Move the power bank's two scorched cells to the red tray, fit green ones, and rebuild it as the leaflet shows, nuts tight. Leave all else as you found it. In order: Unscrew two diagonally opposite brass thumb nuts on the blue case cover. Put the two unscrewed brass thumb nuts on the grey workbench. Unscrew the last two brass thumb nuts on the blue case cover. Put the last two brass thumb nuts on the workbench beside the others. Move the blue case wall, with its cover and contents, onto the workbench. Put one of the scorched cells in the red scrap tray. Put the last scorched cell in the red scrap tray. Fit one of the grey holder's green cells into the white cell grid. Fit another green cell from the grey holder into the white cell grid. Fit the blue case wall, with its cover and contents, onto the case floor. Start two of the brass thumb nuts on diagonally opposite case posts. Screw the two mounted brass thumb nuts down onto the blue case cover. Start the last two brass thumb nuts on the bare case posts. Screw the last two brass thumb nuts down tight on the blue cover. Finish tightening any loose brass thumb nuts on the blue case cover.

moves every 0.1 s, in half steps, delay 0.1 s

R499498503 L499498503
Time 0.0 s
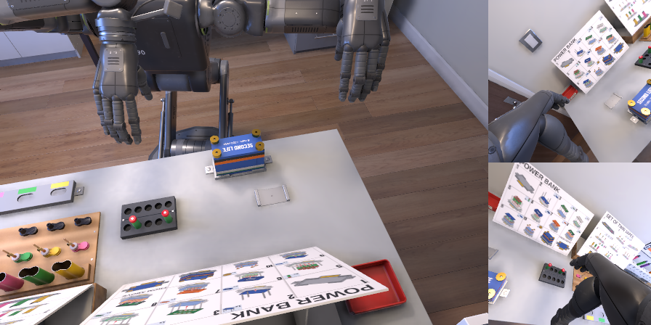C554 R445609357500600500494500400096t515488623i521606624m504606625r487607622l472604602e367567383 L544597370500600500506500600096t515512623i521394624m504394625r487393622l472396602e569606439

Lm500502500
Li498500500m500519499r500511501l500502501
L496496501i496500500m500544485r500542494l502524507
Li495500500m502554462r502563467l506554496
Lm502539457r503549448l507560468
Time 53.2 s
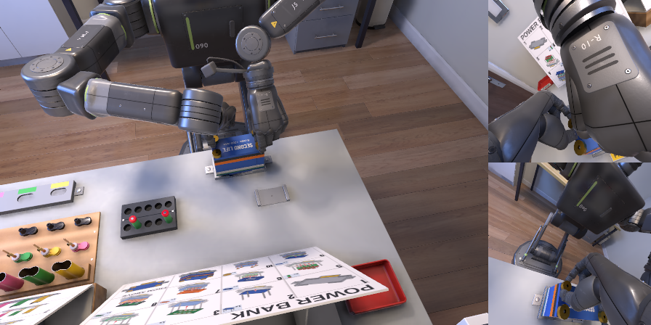C554 R477642370501600500505499600007t517531624i516562625m507545562r490543556l478542551e407597368 L505642365500600500471500596007t517469624i516438625m506455563r490457556l478459551e560553417

L501498502500498500500
Lr500500501
Rt501514496i502486495 Lt500494498i501506498
Rt500506498i500494498 Lt500498499i500503499r500501500
R498494501t500499500i500501500 L501496502t500501500i500499500r500500499
R500488500500504500500i500501500 L501490502500506500500t500501500i500499500
R501482502500512500500t501498500i501501500 L499482503500512500500t500502500i500498500
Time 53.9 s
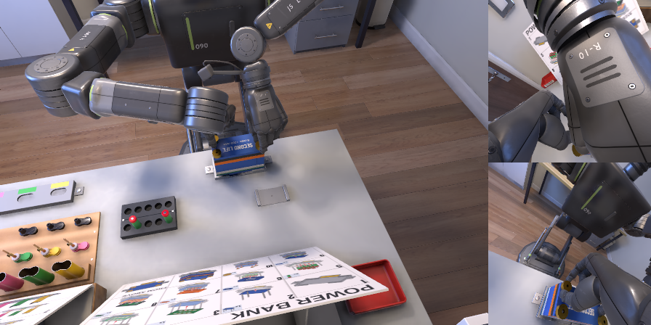C554 R477642370500600500500500600009t516530624i515563625m507545562r490543556l478542551e408596368 L505642364500600500466500594010t516471624i515437625m506455563r490457556l478459551e559553416

R501482502500534500500t500498500i500501500 L499480503500534500500t500502500i500498500
R499484503500560500500t500496500i500503500e450492509 L499482503500560500500t500503500i500496500m500501502r500501501l500501501
R499488503500578500500t499497500m500499505r500498504l501498502e431488517 L501488502500578500500m500499504r500503503l501502503
R499490503500586500500i499503500m500499506l500499503e425488522 L501492502500584500500t499501500m500500505r500502506l501502505
R499494503499588498500m500500506r500498507l501498505e424486526 L501494502500586500500m500501503r500501504
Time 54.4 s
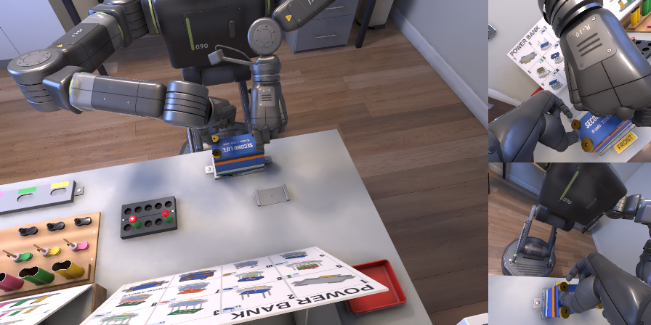C554 R477639370500600500538500592014t516527624i516566626m507544563r490542556l478541552e399594370 L505638365500600500505500600015t516474624i515433625m506455565r490458557l478460552e570556421

R498498501499582498500m500500503r500500504l500499503 L501498502500582500500m500503505r500500503
R500496500499576498500m500500502r500500502 L500496500499576503500r500500502l500499503e558572500
R501496502500574500500t499500500m500500502r500500502l500500502 L498496501499574503500m500501504r500500502e559602485
R501498502500576500500 L500498500500578500500r500500502l500500502e549626472
R499500503499578498500m499500502r500500502 L503500501500580500500m500499502r500500502l500500501e530628467
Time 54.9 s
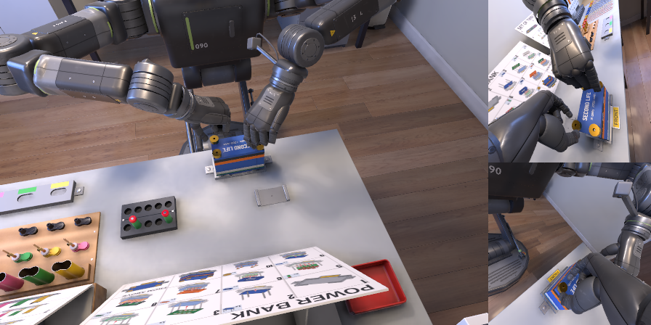C554 R477638370499600500590501543015t515526624i515568626m507544570r490541563l478539556e383589377 L504637365500600500569500572014t515474624i515432625m507458572r490459563l478460558e586572423

R499498503499578498500m499500502r500500502l501500502e473444535 L503500501500580500500r500500502l500500501e509612464
R499496503499576498500m500500502e490430534 L501498502498578501500m500499501r500500502
R499498503502574499500m500500502 L499500503500576500500l501501501
R499496503500574500500m500500502 L499498503500574500500
R500498504500574500500e524452512 L498498501500574500500
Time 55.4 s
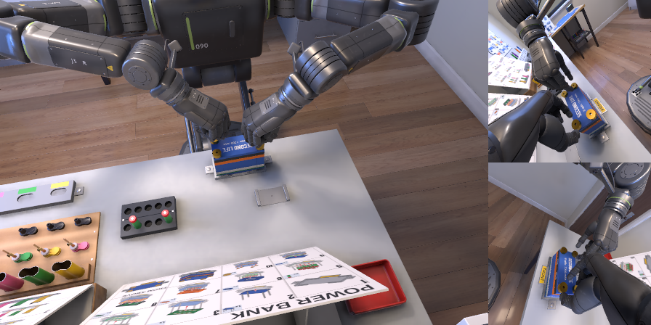C554 R477638370500600500597500475015t515526624i515568626m506544573r490541566l479539559e377574385 L505638365500600500600500510015t515474624i515432625m507457574r490460566l478461559e588596414

R501498502500576500500e524488490 L498498501499574498500
R500498500500576500500e531520470 L498498501499576498500
R500498500500588500500e554516463 L498500501499588498500
R501498502500602500500 L501498502500600500500
R503498503500612500500 L501500502500610500500e413500449
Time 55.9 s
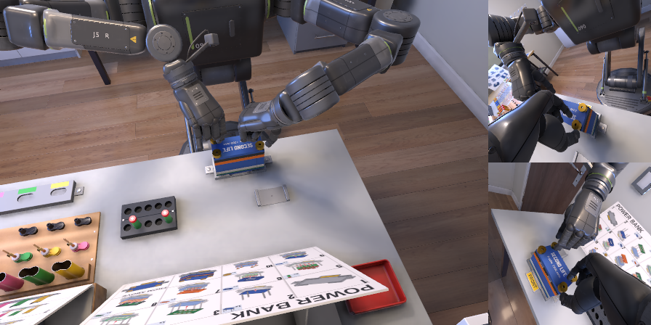C554 R477638370500600501558501418015t515526624i515568626m506543574r490541566l479539559e385571383 L505638364500600500582500442015t515474624i515432625m507457574r490460566l479461560e575600402

R503496503498614501500 L499498503499614498500e411470460
R501498504498604501500 L499500503499604498500e420444474
R499502503499586503500 L499500503499586498500e436442485
R499508503501564502500 L501506502499562498500e456460492
R499514503501540502500 L501514502499538498500
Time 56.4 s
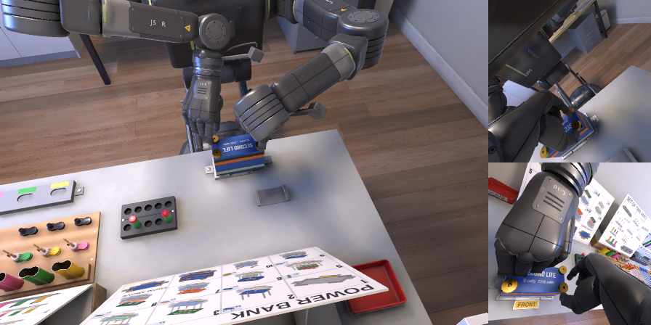C554 R477638370501600500469500405015t515526624i515568626m506543574r490541566l479539559e412563379 L505638365499600500503500400015t515474624i515432625m507457574r490460566l479461560e555592393

R499516503501522502500 L500516500499520498500e486496497
R501514502500510500500 L498514501500510500500e491494499
R499508503500504500500 L499506503498504501500e493490499
R499504503
L501498502
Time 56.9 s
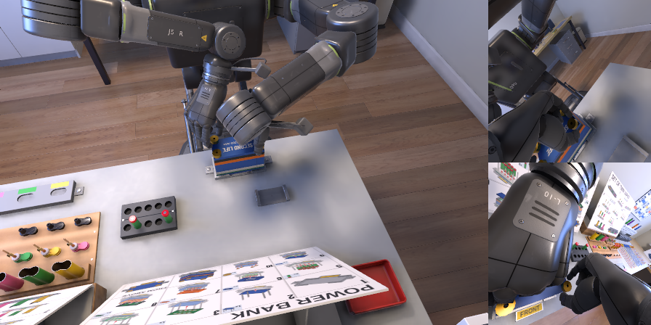C554 R477642370500600500450500414015t515526624i515568626m506543574r490541566l479539559e419565378 L505642364500600500482500402015t515474624i515432625m507457574r490460566l479461560e551589393

R501498502 L501500502500500500500
hold
hold
hold
R501496502
hold
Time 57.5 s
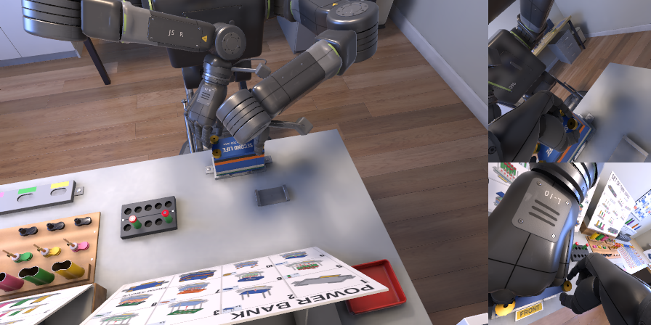C554 R477642370500600500450500414015t515526624i515568626m506543574r490541566l479539559e419565378 L505642365500600500482500402015t515474624i515432625m507457574r490460566l479461560e551589393

hold
R499500503500498500500t500501500i500498500 L498498501500498500500i500501500
R499500503500494500500t500505500i500494500 L498498501500494500500t500496500i500505500
R499498503500494500500i500494500 L499498503500492500500
R499498503500492500500t500505500i500493500 L501498502499492498500t500496500i500505500
R501498502500490500500t500504500i500498499 L501498502500490500500t500496500i500501500
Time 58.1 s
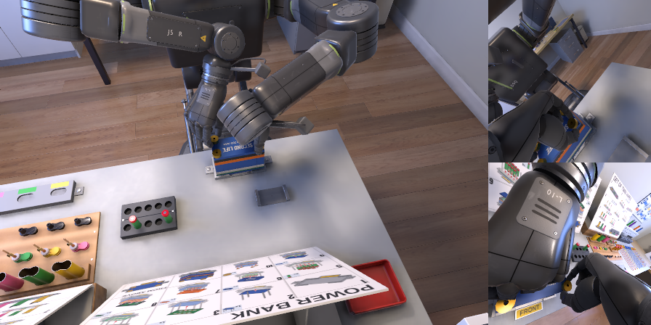C554 R477642370500600500452500412010t515529624i515565626m506543574r490541566l479539559e418565378 L505642364500600500486500401010t515471624i515435626m507457574r490460566l479461560e551589393

R501498502500486500500t500503499i501494498 L501498502500486500500
R501498502500472500500t501509497i502488496m500500498r500500498l500500498 L501498502500472500500t500498499i501506498
R499498503499458498500t501515495i503482494m500500497r500500497 L501498502500458500500t501492498i502512497m500500498r500500498l500499498
R499498503499442498500t501516495i503482494m500500497r500500497l501500497 L501498502500442500500t501486495i502518494m500500497r500500497l500500497e536498514
R501498502500432500500m500500497r500500497e432510503 L499496503498432501500t502485495m500500497r500500497l501500497
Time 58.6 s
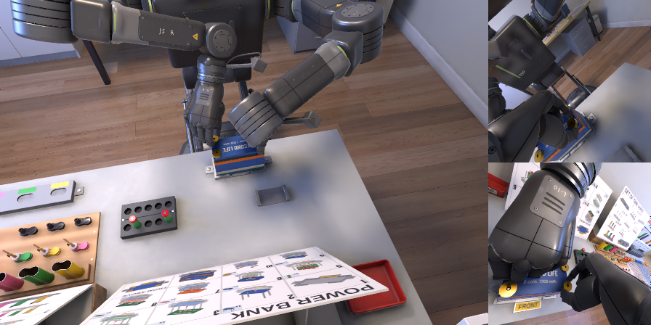C554 R477642370500600500472500404006t516532624i515562625m506544572r490541564l479539558e413565378 L505642364500600500507500400007t515469624i516437625m507457573r490460566l479461559e555590394

R501498502500428500500m500500497r500500497l501501498 L501496502498428501500t502484495i502517494m500500497r500500497l501500497
R499496503500426500500m500500497r500500497l500500498 L501496502500426500500m500500497r500500497
R499498503500426500500m500500497r500500497l500500498e418528511 L499496503501426502500m500500497r500500497l500500498e554494532
R499498503500426500500 L498496501499426503500t504484495i503516495m500500497r500500497l500500498
R499498503499426498500m500500497r500501497l500501498 L501496502498426501500
